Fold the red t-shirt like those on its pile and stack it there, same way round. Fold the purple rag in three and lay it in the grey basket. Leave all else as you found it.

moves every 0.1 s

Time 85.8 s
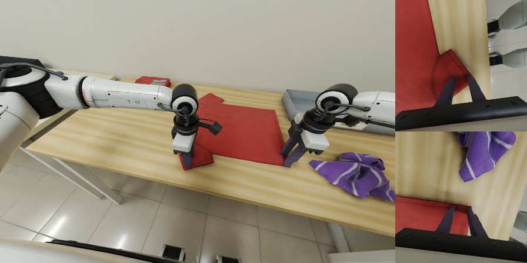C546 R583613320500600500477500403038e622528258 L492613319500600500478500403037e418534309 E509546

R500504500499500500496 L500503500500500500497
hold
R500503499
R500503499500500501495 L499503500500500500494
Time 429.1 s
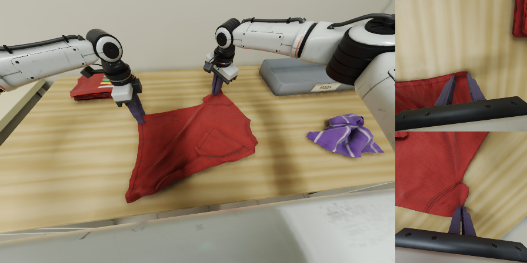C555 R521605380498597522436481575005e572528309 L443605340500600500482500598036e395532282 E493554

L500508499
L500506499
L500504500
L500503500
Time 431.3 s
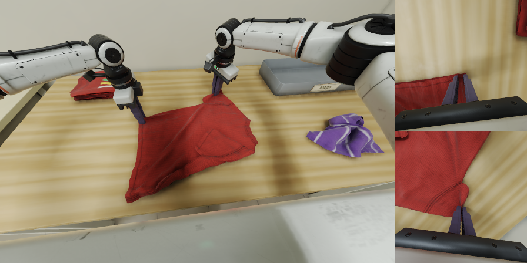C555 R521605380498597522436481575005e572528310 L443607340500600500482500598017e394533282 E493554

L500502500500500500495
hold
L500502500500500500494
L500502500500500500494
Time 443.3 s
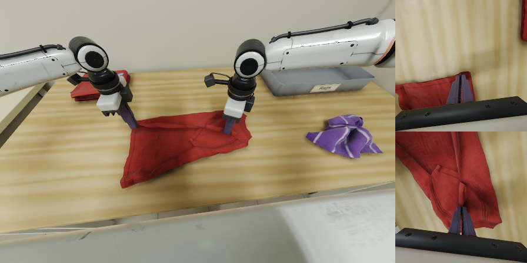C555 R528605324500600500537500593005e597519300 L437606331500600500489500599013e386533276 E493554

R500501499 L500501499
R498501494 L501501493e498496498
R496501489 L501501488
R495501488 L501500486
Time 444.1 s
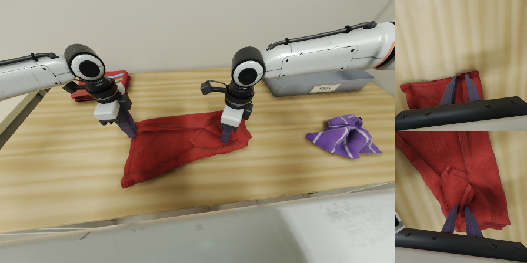C555 R525605317500600500537500593024e596519300 L438607323500600500489500599024e383533272 E493554

R499499497 L500499496
R500492499 L500492499
R500483500 L500484501
R500480501 L500480501
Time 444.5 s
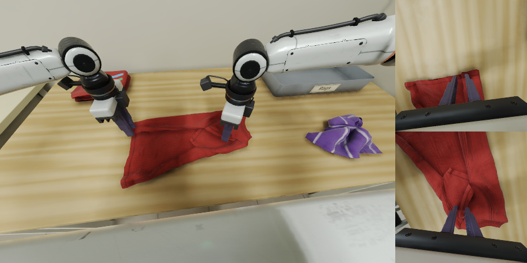C555 R525601317500600500537500593024e596518299 L438602323500600500489500599024e383531272 E493554

R501482501500500500507 L500481501
R502489502500497500500 L500489499
R503496504500495500515 L501497496500499500503
R504500505499494500500 L501500492
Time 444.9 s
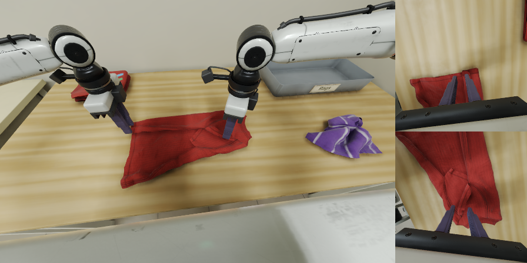C555 R526597318500600500532500595039e597516298 L438598322500600500488500599024e382530271 E493554

R506501505500493500507 L502500488500499500505
R508501506500493500500 L504501484500498500500
R510501507500494500508 L504501480
R511501509500494500500 L504501476499499500500e494497492
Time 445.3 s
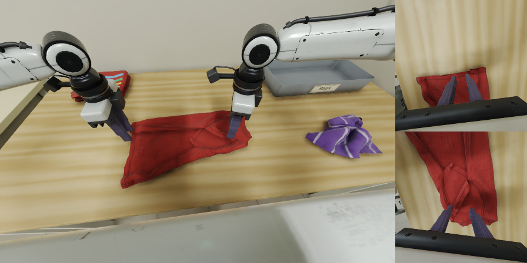C555 R530597321500600500522500598054e600517297 L439598314500600501486500599029e380530269 E493554

R513502510500494500507e507500495 L505501473499499500503
R515503511500493500500 L506502469500499500500
R515502512500493500507 L507502466500499500500
R517504513500494499500 L508502463499498500500
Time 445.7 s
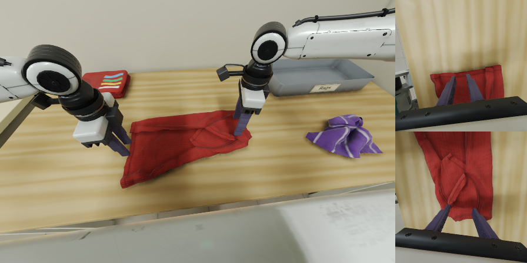C555 R536598326500600500512501599068e603518295 L442599300500600501484499599032e377529264 E493554

R519505514501494499507 L508503460499498500504
R520505515501494500500 L508504457
R519505514500494500500 L508504458e495498492
R512504509 L505503473499499500500e499498497
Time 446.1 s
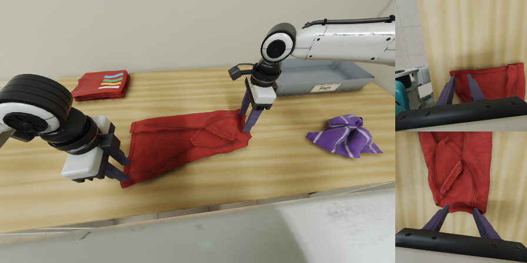C555 R544600332500600500503500600075e607520293 L445600282500600501483499598036e374529260 E493554

R504502503500499500500
L500500499
hold
R500499500
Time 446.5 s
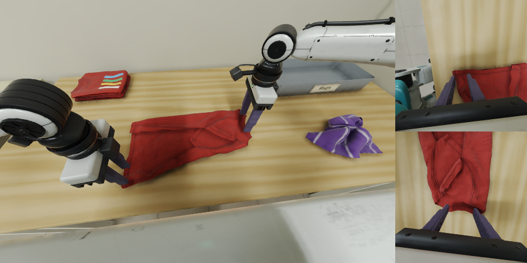C555 R545600332500600500503500600075e608521292 L446600281500600500482500598036e374529260 E493554

L500500501
hold
R499499500 L500500501
hold
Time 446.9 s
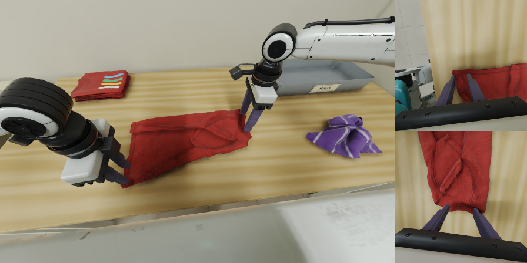C555 R545600332500600500503500600075e607521292 L446600282500600500482500598036e374529260 E493554

hold
hold
R501500500 L500501519500501500513
R502501500500501500500 L499502538500502500527
R502502501 L498503542500503500500
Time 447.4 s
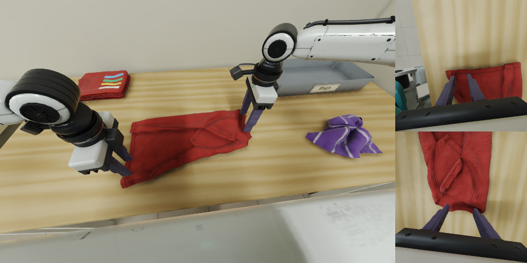C555 R545600332500600500503500600075e608521293 L446601288500600500483500599036e376530263 E493554

R502503500500501500500 L498503538500503500540
R502503500500501500500 L499504532501502500500
R502503500500501500500 L500505526501502500517
R501504500500501500500 L499506518501502500500e505499506
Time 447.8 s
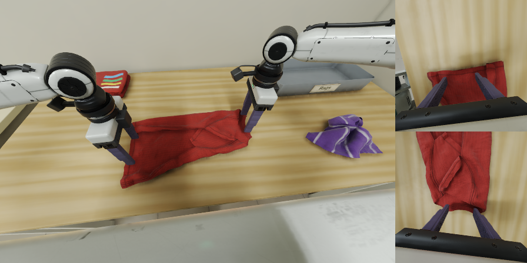C555 R546601332500600500505500600075e608521292 L445603304500600499487501599090e379531268 E493554

R500505500500501500500 L499506512501502500500
R500507500500501500500 L500507506
R500510500 L500509501
R500513500 L500511500
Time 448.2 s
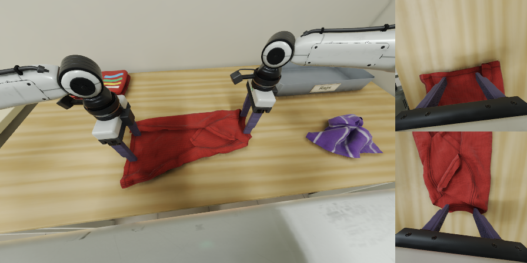C555 R546604332500600500506500600075e608523292 L445606307500600500489500599090e380532269 E493554

R500514500e498502502 L500511500
R502509500500499500500 L499507500
R504503500500498500500
R505501500500497500500 L498502500
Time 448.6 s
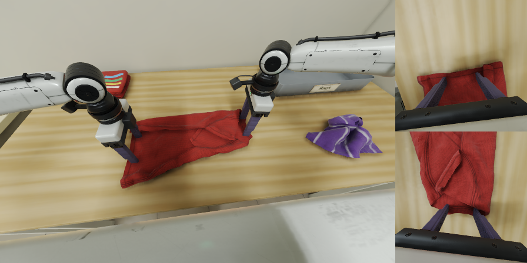C555 R547608332500600500505500600075e608524293 L445608308500600500489500599090e380533269 E493554

R505501500500497500500 L497502500
R505501500500497500500 L497502499
R505501500500497500500 L497502499
R506501500500497499500 L497502499
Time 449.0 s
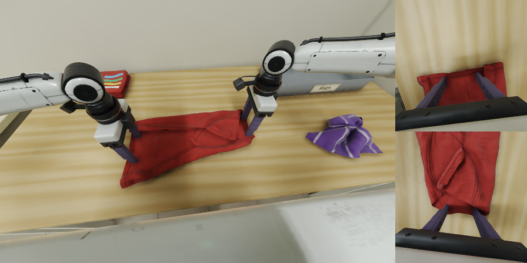C555 R548608332499600500500500600075e610524291 L444608307500600500489500599090e380533269 E493554

R506501500500497499500 L496502499
R505501500500497500500
R505501500500497500500 L497502499
R505501500500497500500 L497502499
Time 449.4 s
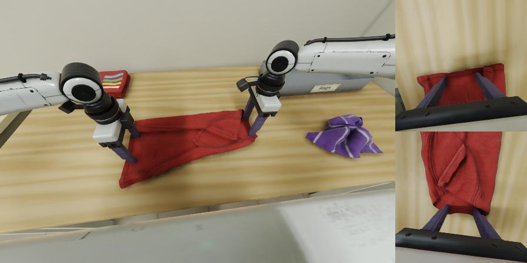C555 R551608332500600500496500600075e611524290 L443608307500600500489500599090e379533268 E493554

R506501500500497500500 L496502499
R506501500500497499500 L496502499
R505501500500497499500 L497502499
R505501500500497500500 L497502499
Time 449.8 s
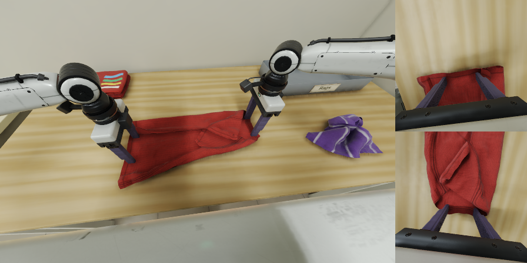C555 R553608332500600500491500600075e612524289 L442608307500600500489500599090e379533267 E493554

R505501500500497500500 L497502499
hold
hold
hold
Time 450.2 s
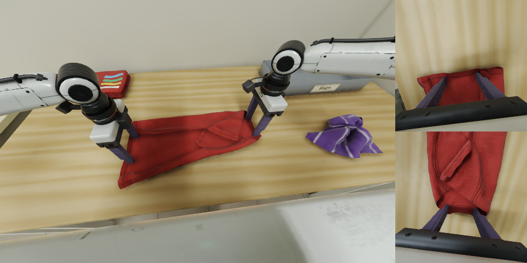C555 R554608332500600500489500599075e613525288 L442608307500600500489500599090e378533267 E493554

L498494498500500500494
L498486496500500500490
R501501500 L500484495
L502486493500500501476
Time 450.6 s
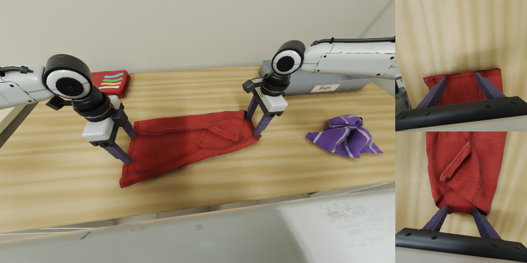C555 R554608332500600500489500599075e613525288 L441603305500600500489500599079e378531266 E493554

L502491486500499501500
L503494478500498500482
L504496470500497500500
L505497465499497500486e492497489
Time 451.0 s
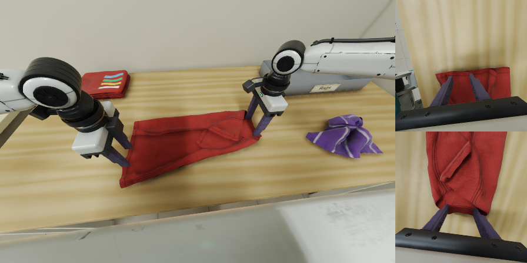C555 R554608332500600500489500599075e613525288 L443601294500600501485499599040e375530263 E493554

L504498466499497500500e494496490
L503499471499497500500
L503504479
L502510486
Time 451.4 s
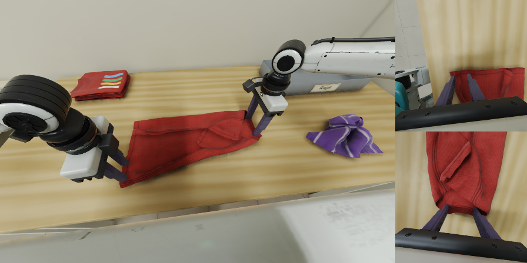C555 R554608332500600500489500599075e613525288 L444601283500600501482499598036e373529259 E493554

L501514490
L501515494
L501513497
L501509499
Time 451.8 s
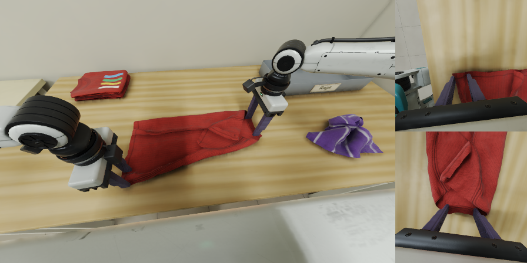C555 R554608332500600500489500599075e613525288 L444607281500600500482500598036e373532259 E493554

L500507500
L500505500
L500503500
L500503500500500500492
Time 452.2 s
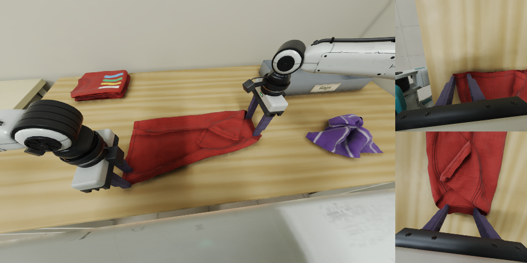C555 R554608332500600500489500599075e613525288 L444608281500600500482500598036e373533259 E493554

hold
hold
hold
L500502500499500500495
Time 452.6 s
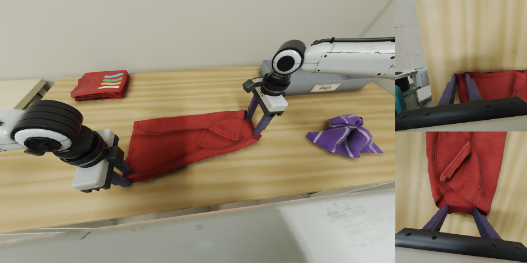C555 R554608332500600500489500599075e613525288 L444608281500600501482499598024e373533259 E493554

hold
hold
L500502499500500500493
hold
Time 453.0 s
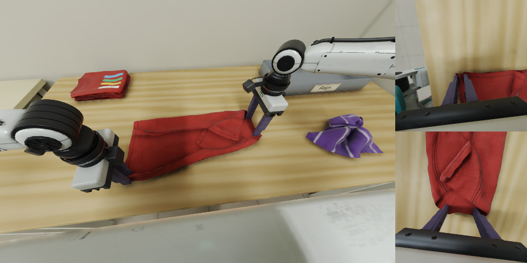C555 R554608332500600500489500599075e613525288 L444608281499600501482499598017e373533259 E493554

hold
hold
L500502499499500499495
hold
hold
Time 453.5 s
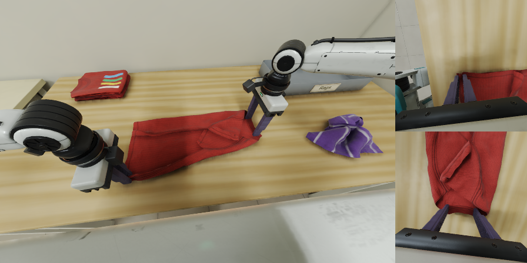C555 R554608332500600500489500599075e613525288 L445608281500600500482500598012e373533259 E493554

hold
L500502500500500500494
L500502500500500500494
hold
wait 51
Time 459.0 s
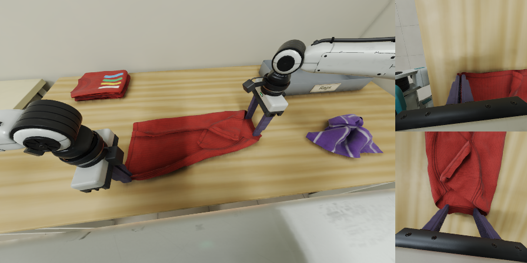C555 R554608332500600500489500599075e613525288 L445608281500600501482499598005e373533259 E493554

L500496501
L500491502
L499488504
L499488506
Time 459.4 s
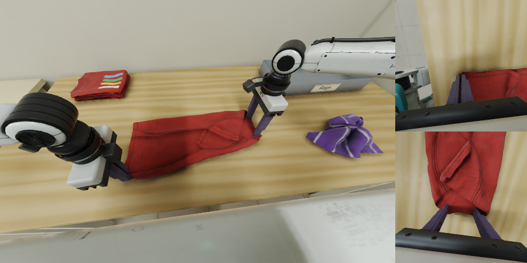C555 R554608332500600500489500599075e613525288 L444605282500600500482500598004e373532259 E493554

L498489510500501500500
L498490513500502500500
L497491516500502500500
L497494518500502501500
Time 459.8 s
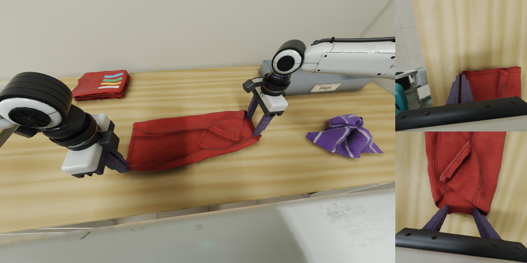C555 R554608332500600500489500599075e613525288 L443600287500600500484500599004e373530259 E493554

L498498519500502501500e504495507
L498502519500502500500
L498505517500503500500
L498507515
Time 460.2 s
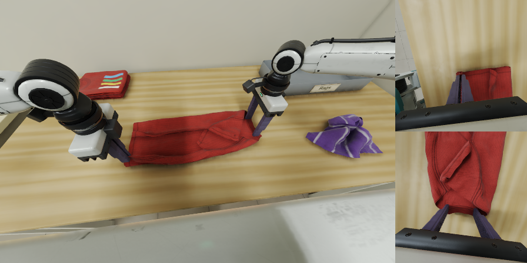C555 R554608332500600500489500599075e613525288 L442601295500600500488500599004e375530262 E493554

L499508512
L499508509
L500509507
L500510505
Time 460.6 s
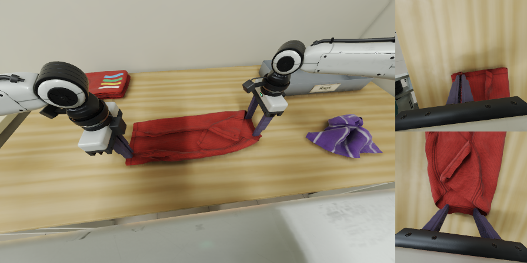C555 R554608332500600500489500599075e613525288 L442605299500600500489500599004e376531264 E493554

hold
L500502501
hold
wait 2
L500500500500501500500
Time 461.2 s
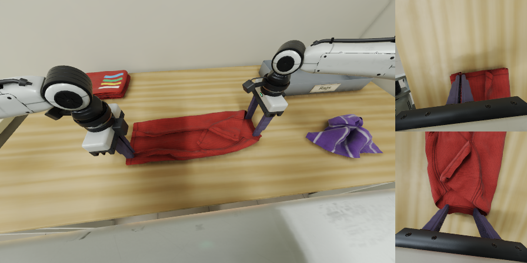C555 R554608332500600500489500599075e613525288 L442606300500600500488500599004e377532264 E493554

hold
L500501500500500500520
hold
hold
L500500500
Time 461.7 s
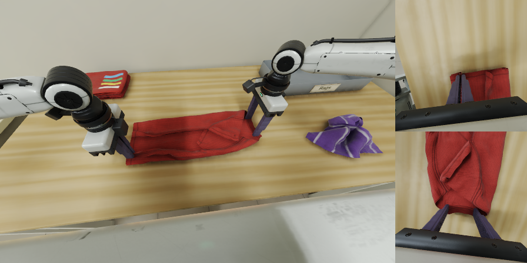C555 R554608332500600500489500599075e613525288 L442606300500600500489500599006e377532264 E493554

hold
hold
hold
L500500502
L500500503
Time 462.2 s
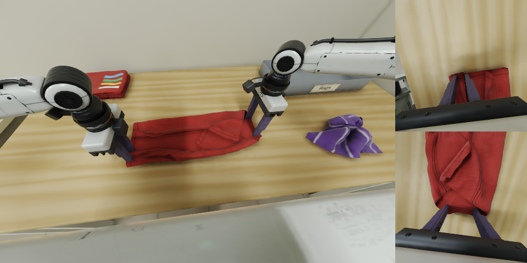C555 R554608332500600500489500599075e613525288 L442606300500600500489500599024e377532264 E493554

L500500505
L500500507
L500500509
L500500511
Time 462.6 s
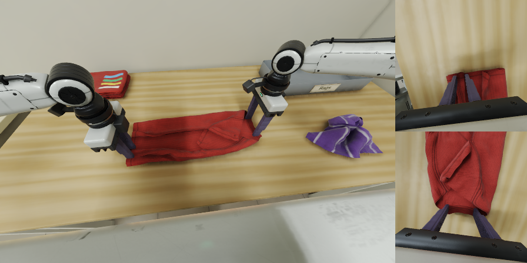C555 R554608332500600500489500599075e613525288 L442606303500600500489500599024e377532266 E493554

L500500512
L499500512
L499500511
L499499509
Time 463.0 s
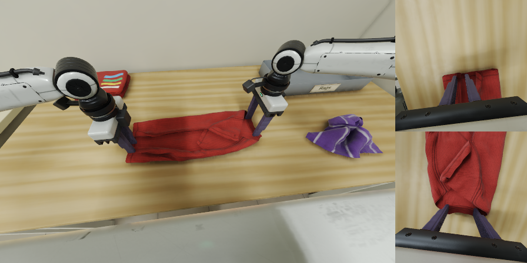C555 R554608332500600500489500599075e613525288 L442606308500600500489500599024e379532268 E493554

L499495508
L500491507
L500488507
L499487508
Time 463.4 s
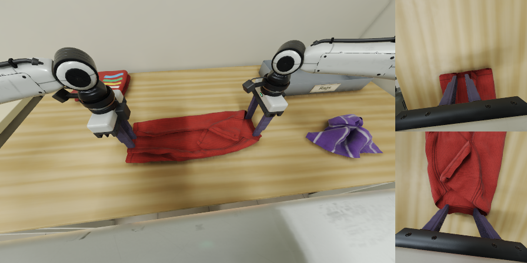C555 R554608332500600500489500599075e613525288 L441603311500600500489500599024e380531269 E493554

L499487510
L499489512e504491504
L498490514
L499492512
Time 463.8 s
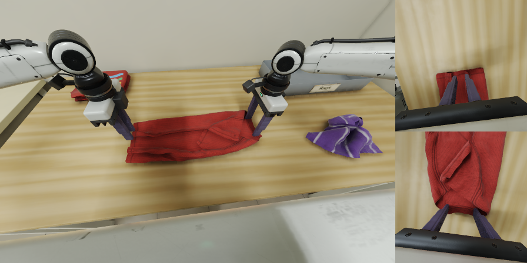C555 R554608332500600500489500599075e613525288 L441598317500600500489500599024e382528270 E493554

L500496507
hold
hold
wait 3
L499500499
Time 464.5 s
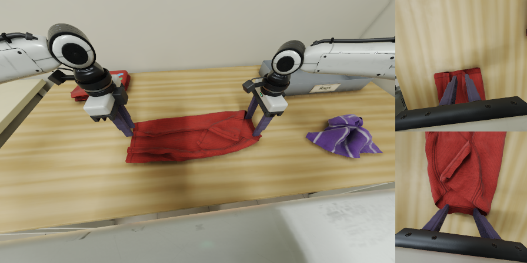C555 R554608332500600500489500599075e613525288 L441596318500600500489500599024e382528271 E493554

hold
hold
hold
L507501485503500500496
L513502471505500500492
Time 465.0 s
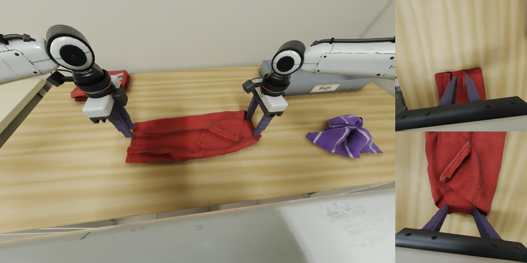C555 R554608332500600500489500599075e613525288 L441596317500600501489499599024e381528270 E493554

L514502468506500500500
L512504473506500501489
L510505479506500501500
L508506484505500500500
